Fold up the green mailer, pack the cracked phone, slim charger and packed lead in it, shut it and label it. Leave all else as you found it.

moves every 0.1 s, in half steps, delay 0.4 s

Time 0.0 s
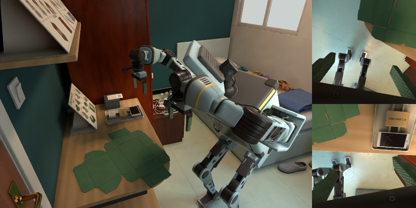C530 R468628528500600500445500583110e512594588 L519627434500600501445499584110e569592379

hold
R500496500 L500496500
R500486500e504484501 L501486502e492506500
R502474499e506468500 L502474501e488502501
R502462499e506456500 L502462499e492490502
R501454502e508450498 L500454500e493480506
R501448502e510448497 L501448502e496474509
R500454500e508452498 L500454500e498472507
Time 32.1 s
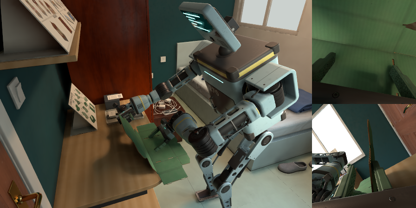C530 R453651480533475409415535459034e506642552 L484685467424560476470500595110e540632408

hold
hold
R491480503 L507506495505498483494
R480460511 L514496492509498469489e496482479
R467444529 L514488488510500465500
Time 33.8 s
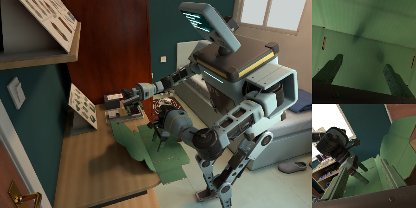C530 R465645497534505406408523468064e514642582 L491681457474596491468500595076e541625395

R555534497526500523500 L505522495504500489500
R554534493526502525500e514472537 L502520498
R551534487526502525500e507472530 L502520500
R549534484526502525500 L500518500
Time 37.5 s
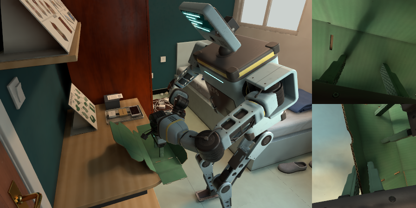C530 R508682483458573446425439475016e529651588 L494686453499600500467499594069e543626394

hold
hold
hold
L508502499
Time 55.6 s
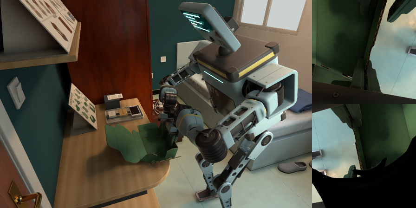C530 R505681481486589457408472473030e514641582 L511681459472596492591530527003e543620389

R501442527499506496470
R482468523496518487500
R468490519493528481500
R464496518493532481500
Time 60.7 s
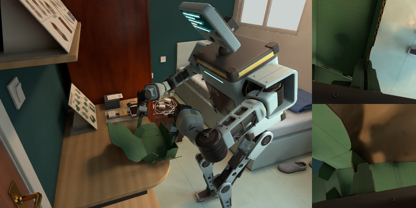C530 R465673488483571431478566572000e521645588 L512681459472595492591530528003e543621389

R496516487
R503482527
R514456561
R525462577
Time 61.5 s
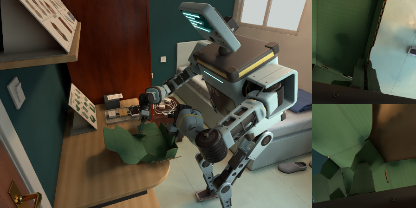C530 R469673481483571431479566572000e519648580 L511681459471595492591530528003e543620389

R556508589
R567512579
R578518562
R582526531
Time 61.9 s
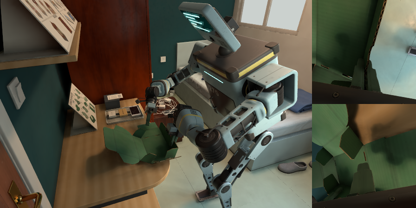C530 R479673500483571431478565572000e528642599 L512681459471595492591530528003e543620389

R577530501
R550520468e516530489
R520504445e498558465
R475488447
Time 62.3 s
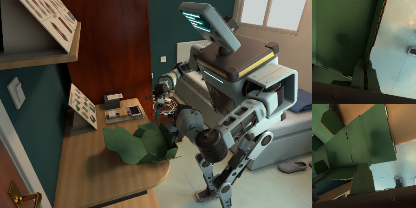C530 R494676515484571431479565573000e540628618 L512681459471595492591530528003e543620389

R443478456
R440476449
R456480436
R484488426
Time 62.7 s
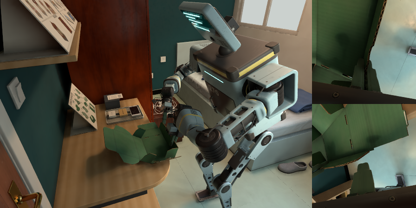C530 R503679507484571431478566572000e545632617 L512681459471595492591530528003e543620389

R509496426
R535504439
R549508454
R539508472
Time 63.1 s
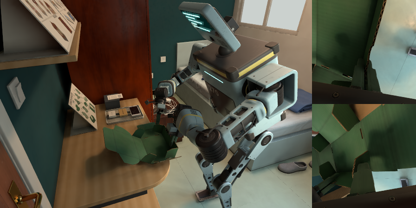C530 R492674495484571431478565573000e536643604 L511681458471595492591530528003e543620388

R519506493
R478496521
R448490544
R451490560
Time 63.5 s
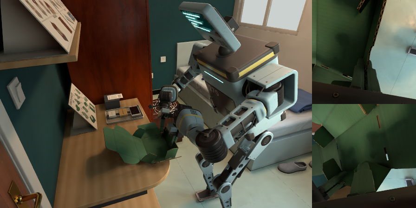C530 R500676483484571431478565573000e536653591 L512681459472596492591530527003e543620389

R475500575
R510508585
R533512591
R534520595
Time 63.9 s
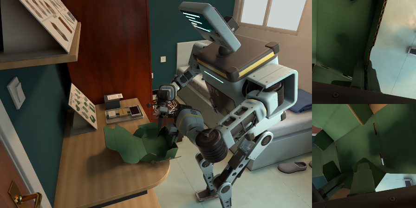C530 R494674489484571431478565572000e534649595 L512681459472596492592530527003e543620389

R524530596
R510546593
R499560585
R486570548
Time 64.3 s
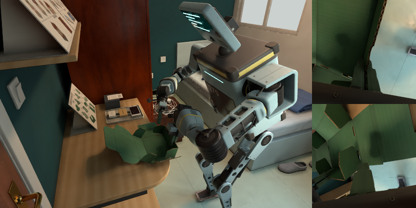C530 R496676508484571431479566572000e540636612 L512681459471595492591530527003e543620389

R472572509
R462546475
R457510458
R471462467
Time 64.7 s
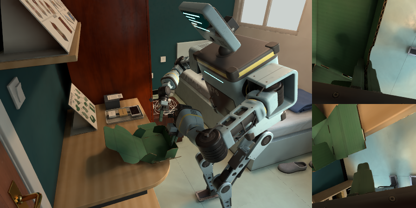C530 R497687527484571431479565572000e545618624 L512681459471595492591530527003e543620389

R488428478
R498424479
R501438474e482486501
R499444469
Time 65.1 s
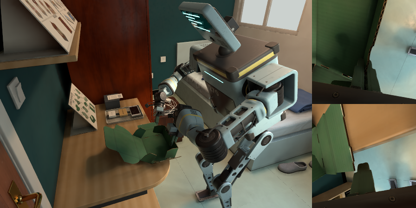C530 R489694521484570431479566572000e544631617 L511681458471595492591530528003e543620389

R500444464
R502442441
R503444425
R502466443
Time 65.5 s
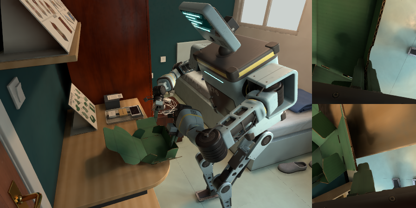C530 R489679516484571431479565573000e540627618 L511681458471595491591530529003e543620389

R500490476
hold
hold
hold
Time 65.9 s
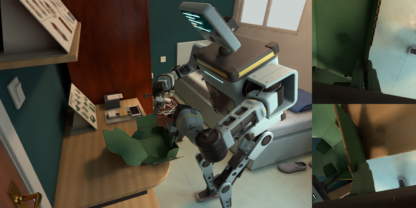C530 R490667505483571431478565573000e535632612 L512681458471595490591530529004e543620389

R504494454
R507488414
R510498406
R508508430
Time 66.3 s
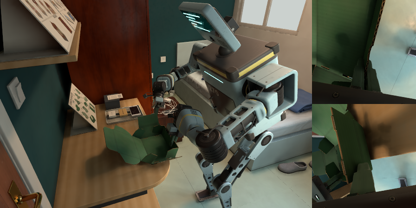C530 R490667503484571431478565573000e534634610 L511681459471595492591530528003e543621388

R498500498
R488490559
R489496577
R492510568
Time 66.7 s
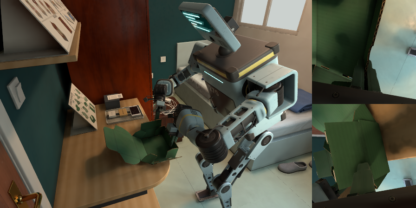C530 R491666488484571431478565573000e529644597 L511681458471595492591530528003e543621388

R494516560
R489514561
R466504565
R442492565502496500500
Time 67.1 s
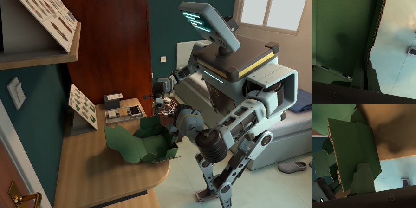C530 R490665498484571431478565572000e531640603 L512681459471596492591530528003e543620389

R443482545507486505500
R460478521511474508500 L496500499
R470476509515468509500 L483500495
R471472503514468511500 L469500491
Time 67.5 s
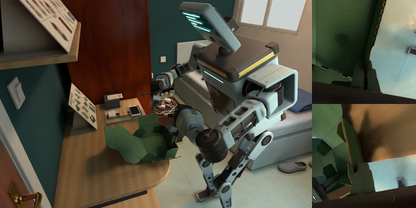C530 R484667512484571431478565572000e535630614 L512681459471595492591530527003e543620388

R474472498514468511500 L462502487
R474470496514468511500 L460502487
R475470492515468509500 L462500487
R476470488517468509540 L463500490
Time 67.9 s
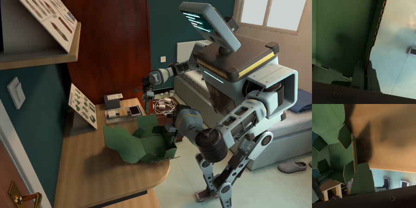C530 R475662517492576435460557572000e529626612 L509681458471596492592530527003e543620388

R474474483516468511540 L477500494
R475478479514468511540
R478482474514468511540
R479486470514468511531
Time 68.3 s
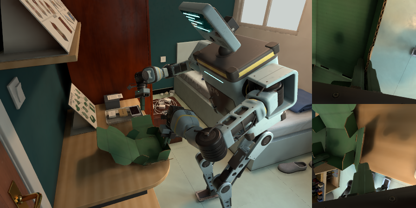C530 R470655515502582443439546565000e520626605 L501681455472596492592529527003e542619388

R482494466514468511500
R484498463514468511500
R486502463514468511500
R486504463514468511500
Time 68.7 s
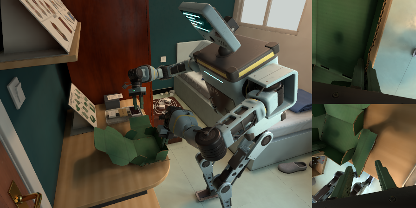C530 R465651510507588454421534552051e510625594 L499681455471595492591530528003e542618388

R486508461514468511500
R488508461514468511500
R490510462514468511500
R490512464514468511500
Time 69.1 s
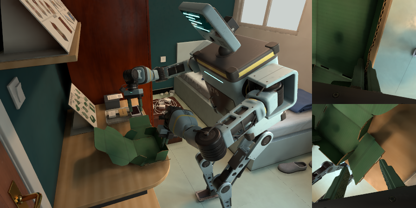C530 R461651503510593466408522534060e501623581 L499681455471595492591530528003e542618388

R490514464514468511500
R492518464514468511500
R496522467514468511500
R497526471514468511500
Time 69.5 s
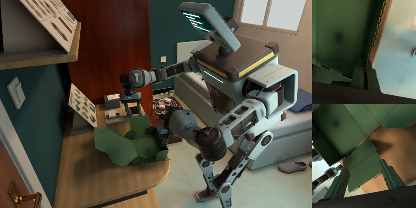C530 R459652494509597479401512512060e496621569 L499681455471595492591530528003e542618388

R499530471514468511500
R499528473512470510500
R499516484507482507500
R501506494504494503500
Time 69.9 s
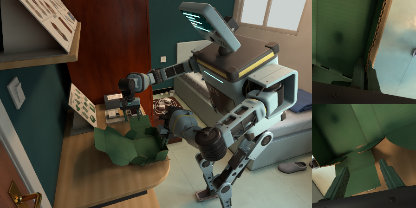C530 R457657487505599491401504488060e493619557 L499681455471595492591530528003e542618388

hold
hold
R483522493 L498500500502500490500
R470546485 L496500499503500482500
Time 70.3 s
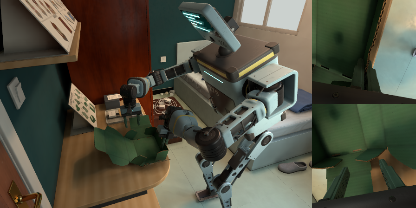C530 R457661482500600500404500471060e492618550 L499681455471595492591530528003e542618388

R478554486500502500500 L494500497503500480500
R493544495 L496500497503500480500
R506526503 L496500499503500480500
R513510504 L496500499504500478500
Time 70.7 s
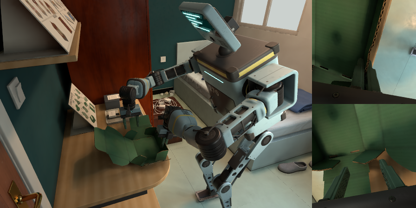C530 R455665481500600500404500471060e492618548 L499681455476597493593525528003e542618389

R526504504e502504525 L496502499506500479500
R536496504 L496502497505500483500
R543496508 L496500497502500490500
R545502508
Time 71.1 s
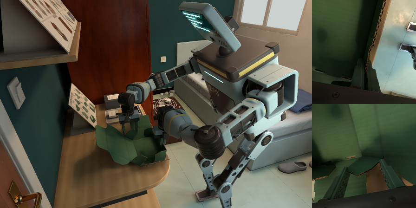C530 R454672480501600500404501472060e494621545 L498680455490599497595510528003e541618390

R543506510
R543510510
R535512510 L500500500
R529512509
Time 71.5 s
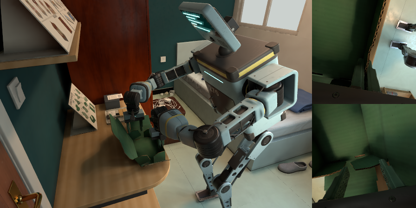C530 R461671482499600500404499472060e494622551 L497681454501600501596499528003e540618391

R521514506
R518518503
R514518502501498494500 L496500499498498500500
hold
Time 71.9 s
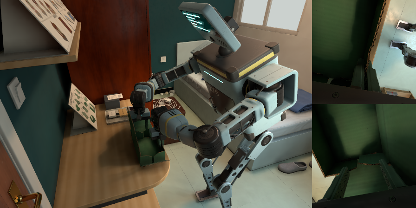C530 R469671484498600499404498472062e496625556 L497681454501600501596499528003e540618391

hold
hold
L496500499498498500523
hold
hold
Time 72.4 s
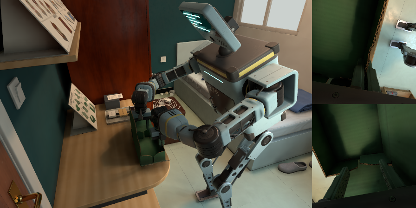C530 R470672484497600499404497472060e496626557 L498680454501600501596499528003e540618391

hold
hold
hold
L498488500
L498466500e495476495
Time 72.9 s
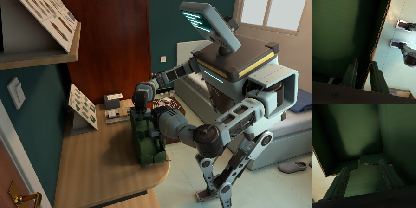C530 R470671484498600499404498472060e496626557 L497680454501600501596499528026e540618392

L501446496
L501436492
L500450488502492502503
L494474487505478509500
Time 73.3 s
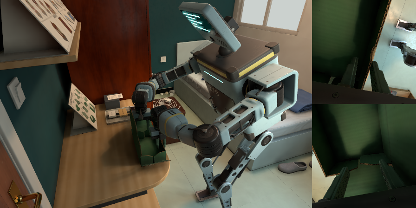C530 R470671484498600499404498472060e496626557 L497679454501600500596499528026e540617392

L492492486508470514500
L490496488508468514500
L490496488508468514500
L490496486508468514500
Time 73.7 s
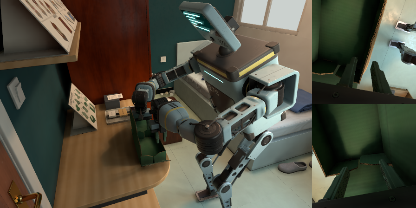C530 R470671484498600499404498472060e496625557 L497667452499600501594500533029e539611389

L490498486508466514500
L490498486508466514500e516504478
L490498486508468514500
L490498486507468516500
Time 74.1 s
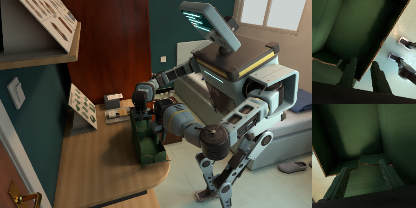C530 R470671484498600499404498472060e496625557 L495666449488599505583507555029e543612383

L490500486507468516500
L490500486508468514500
L491502484508468514500
L489502484508468514500
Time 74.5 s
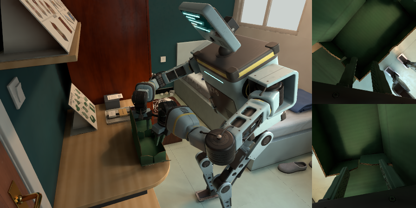C530 R470671484498600499404498472060e496626557 L493665446476597506566512574029e547614379

L490502486508468514500
L491502484507466516500
L491504484507466516500
L491504484508468514500e511512498
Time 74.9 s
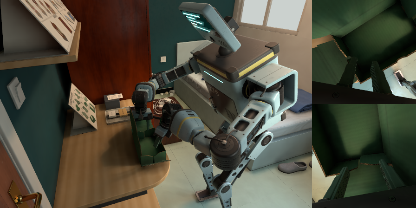C530 R470671484498600499404498472060e496626557 L491665443464593504544513589029e551617376

L491504484508468514500e509510497
L491502484508468514500
L493504484508468514500
L491504484508468514500
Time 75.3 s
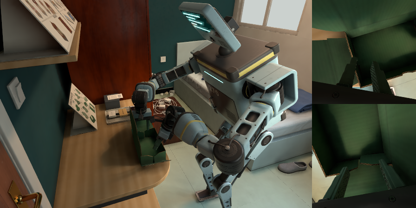C530 R470671484498600499404498472060e496626557 L489666439454589499519511598029e554621375

L491504484505468515500
L493504483505466515500
L490518486506474511500
L487542492
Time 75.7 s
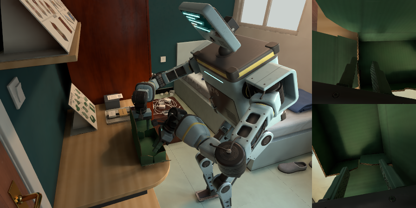C530 R470671484498600499404498472060e496626557 L488667436446584492494506600029e556624375

L487560496e507518509
L485564495e505516509
L488548498500500500471
L493524503
